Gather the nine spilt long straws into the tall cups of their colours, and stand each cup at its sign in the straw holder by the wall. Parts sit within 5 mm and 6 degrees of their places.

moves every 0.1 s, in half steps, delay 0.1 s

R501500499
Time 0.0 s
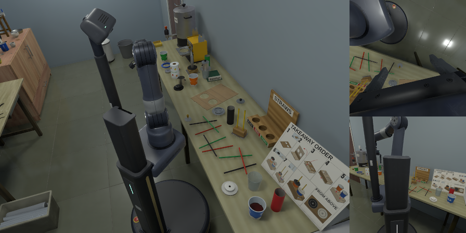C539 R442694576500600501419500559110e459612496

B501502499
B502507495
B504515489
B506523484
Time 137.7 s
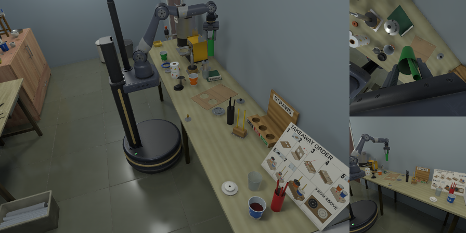C539 R549688697500600500597500477047e465628695

hold
B498497500
B492487500
B485474499
B478463499
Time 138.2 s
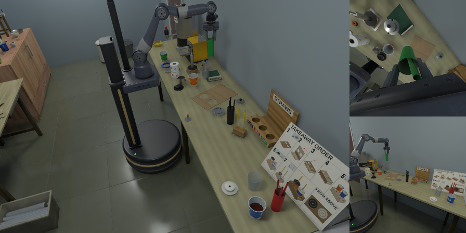C539 R548688694500600499597500477047e463628689

B474456499
B472452499
B473453499
B475459499
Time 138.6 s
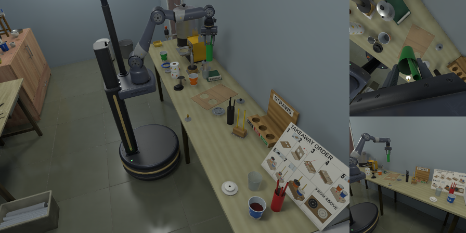C539 R542688670500600500597500476047e457628665

B480467499
B487479500
B495490500
B500495500
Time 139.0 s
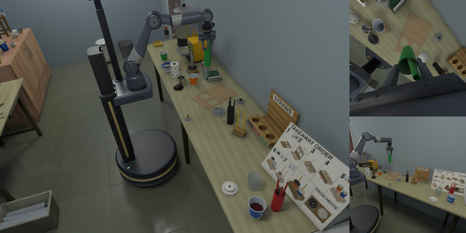C539 R538688655500600500597500476047e454628654

B503491500
B503482500
B504474500
B505467500
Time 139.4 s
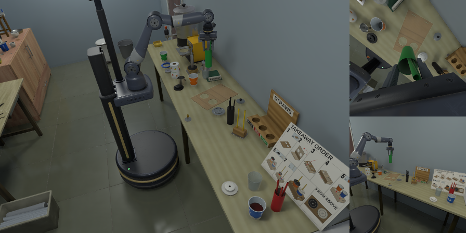C539 R541688651500600500597500476047e458628647

B507461500
B508455500
B508450500
B509444500
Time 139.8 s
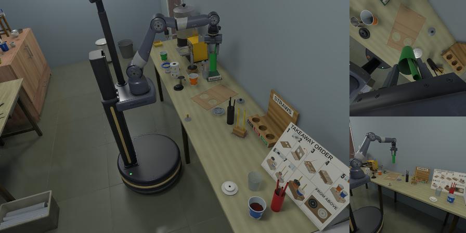C539 R549688634500600500597500476047e466628629

B510441500
B511437500
B511434500
B512431500
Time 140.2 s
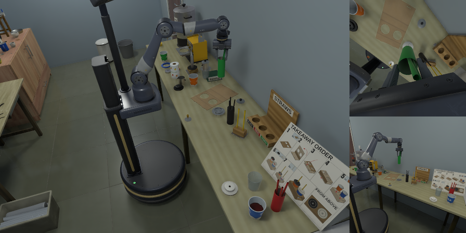C539 R560688609500600500597500476047e478628604

B512431500
B512430500
B511432499
B511432500
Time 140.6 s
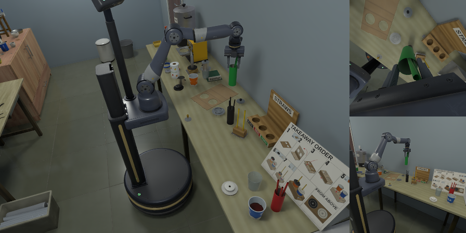C539 R574688581500600500597500476047e492628576

B511434500
B510438500
R496498501 B510441500
B509446500
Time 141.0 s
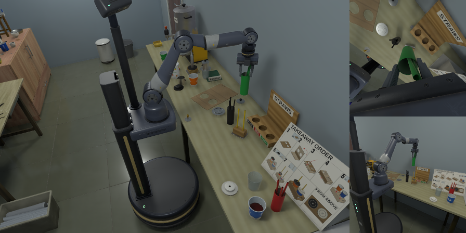C539 R586688554500600500597500476047e504628550

B508451500
B508456500
B507463500
B505470500
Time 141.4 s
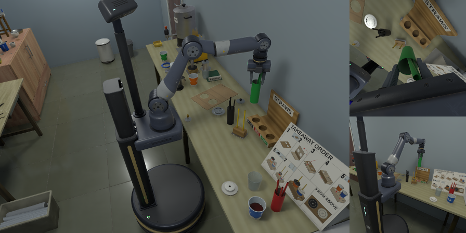C539 R596688535500600500597500476047e513628532

B504477500
B503483500
B501491500
hold
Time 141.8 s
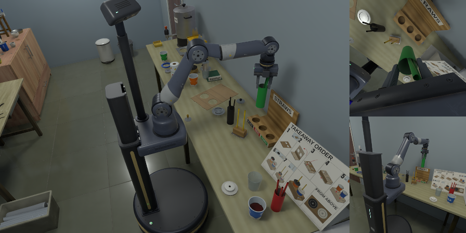C539 R600688526500600500597500476047e516628525

hold
hold
hold
hold
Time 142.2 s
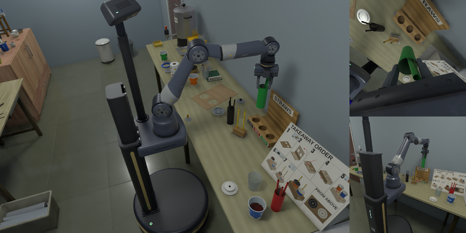C539 R600688527500600500597500476047e516628525

R501508499
R507522499
R513538499
R518552499
R524566499
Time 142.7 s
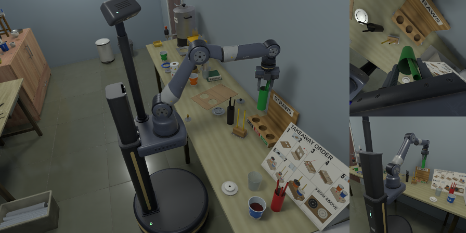C539 R602694526500600500597500476047e519631525

R528578498
R531584498
R534592498
R534594498
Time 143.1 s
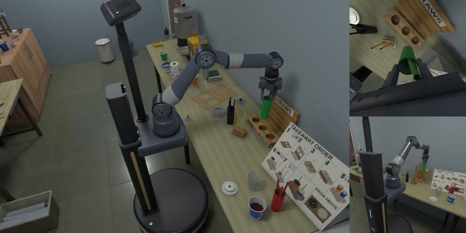C539 R609712526500600500597500476047e528639525

R533596496
R530588496
R528582498
R524568499
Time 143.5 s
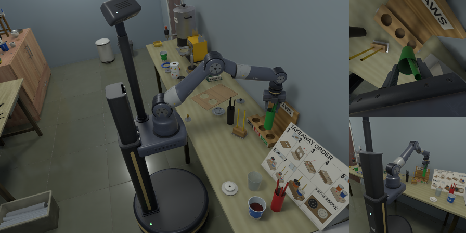C539 R617733526499600500597501476047e538650525

R517552497
R510534499500500497500
R506522500
R503510500
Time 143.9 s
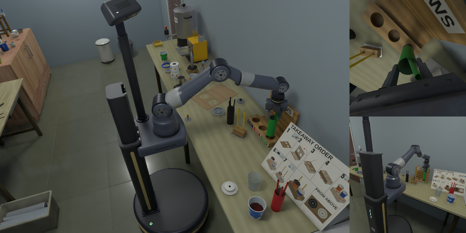C539 R621744526500600500597500476047e542656525

R500502500499500499500
hold
hold
R499498499
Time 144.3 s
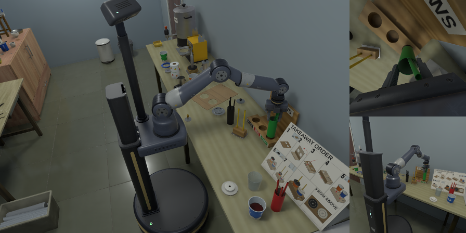C539 R621745526501600499597499476047e542656525

hold
R499504499
R497514500
R497522500500502500500
R497524500
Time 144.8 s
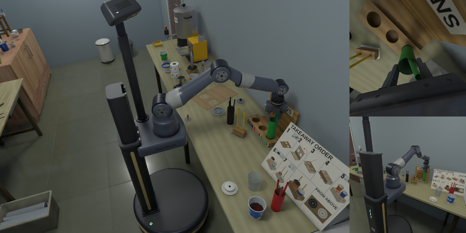C539 R621748526501600499597499476047e543658525

R497528500
R499530499
R499528499
R499518499
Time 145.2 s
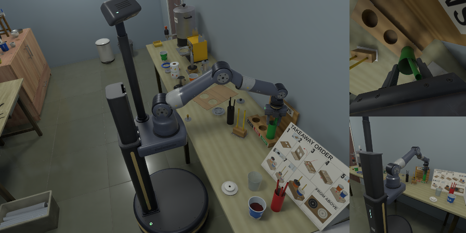C539 R621754526501600499597499475047e544661525

R497510500
hold
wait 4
R499498501
hold
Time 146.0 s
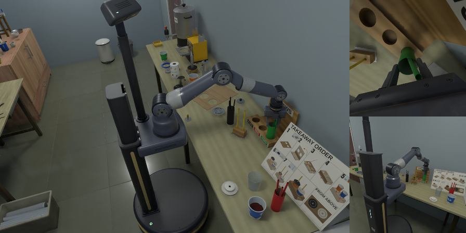C539 R621756526501600499597499475047e545661525

hold
hold
R497498500500500500514
hold
hold
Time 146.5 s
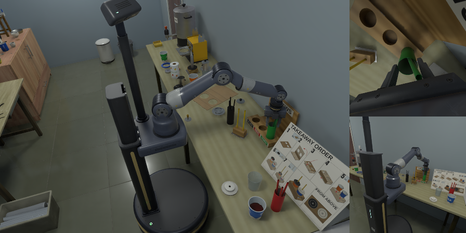C539 R621756526501600499597499475060e545661525

hold
R499488499
R499470499
R499446499
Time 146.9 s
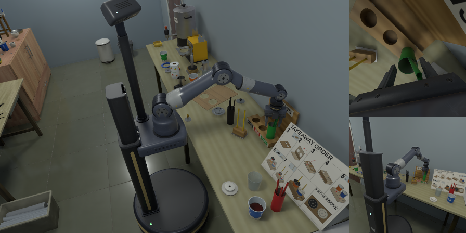C539 R621753526501600499597499475061e544660525

R499426501
R496412493497498500511
R493410479494498500500
R485422453484496498500
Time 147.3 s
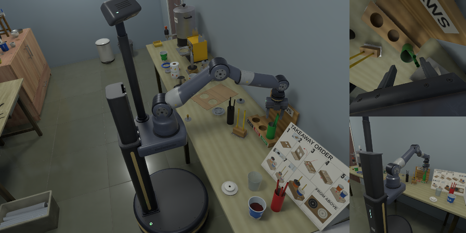C539 R621735524501600497597498476071e539652525

R471450425475494500500
R460472405467492501500
R453488400465492501500
R450500400463492502500
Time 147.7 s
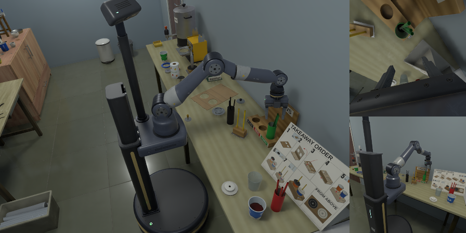C539 R613728505502597475598493482072e532643522

R453508403466492502500
R457516402467492504500
R463520399467492504500
R469528399466492502500
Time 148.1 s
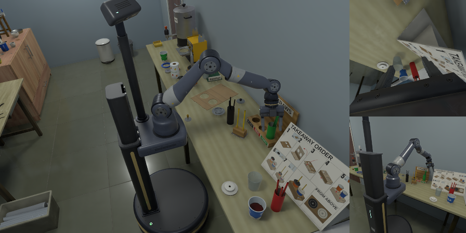C539 R604731483502587451599492490072e529640518

R471532402466492502500
R477538405469490502500
R481540406469490502500
R481542406469492502500
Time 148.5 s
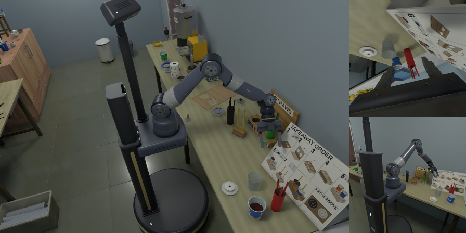C539 R599739462504573432600493498072e532644513

R483542405469492502500
R483544405469492502500
R487544409469492502500
R493546415470494504500
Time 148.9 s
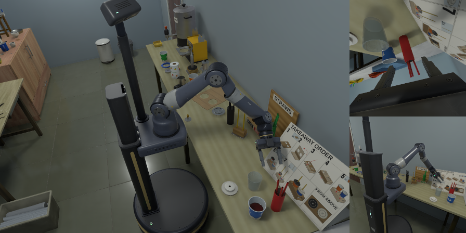C539 R596748441507555417600496506072e538654504

R495546421472494502500
R498538435475494500500
R499532450479496501500
R499520470487498501500
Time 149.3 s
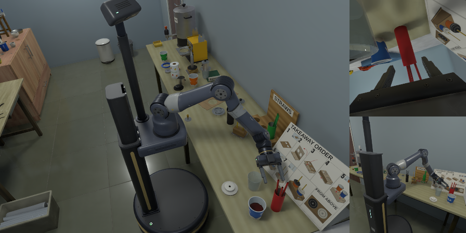C539 R596757426509539408600499510072e543667497

R499508487
R497500497499500499500
hold
hold
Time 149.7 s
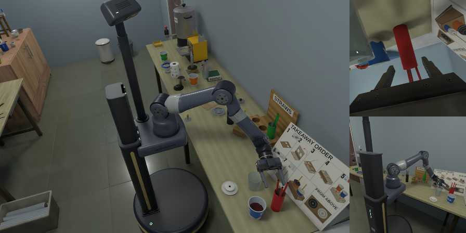C539 R596758424510536407599499510072e543670496

R502506479
R505516453
R505524439
R504524438500500500478
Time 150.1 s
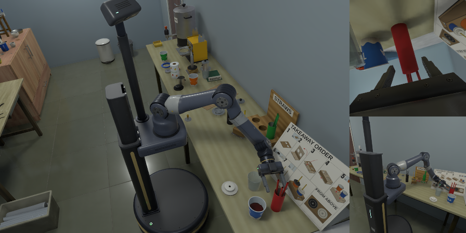C539 R597762415509536407600499510072e543675490

R502518453
R502510470
hold
R499500499
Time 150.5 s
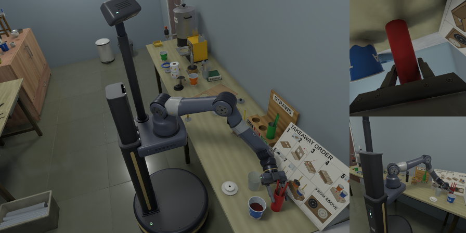C539 R598765408509536407600499510050e543680486

R499498501
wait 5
R499498501
hold
hold
R499498501499500499497
R499498501499500499496
hold
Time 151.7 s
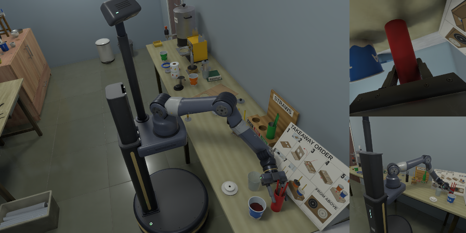C539 R598764408510536407600499510047e543680486

R499500501500500500497
hold
R499500501500500500496
R497492500500500500509
R497478500
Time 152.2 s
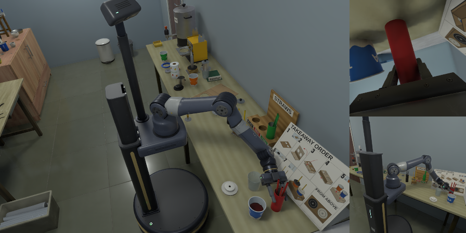C539 R598764408510536407600499510046e543679486

R499460501
R499448501
R500448500
R499454499
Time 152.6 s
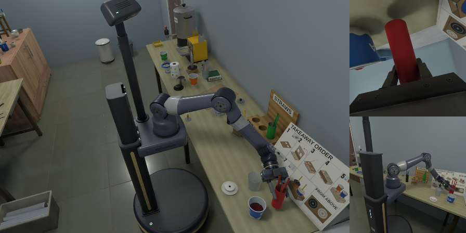C539 R598755408510536407599499510046e541672487

R497470500
R499486501
hold
hold
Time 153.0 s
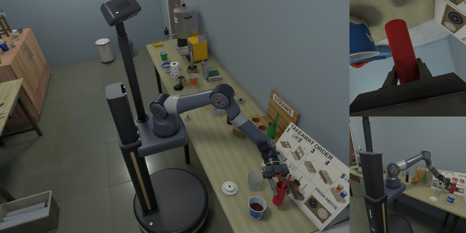C539 R598751408510536407600499510046e540669488

hold
R498496510500498500500
R498490524501498501500
R499484542501498501500
R501480555501498501500
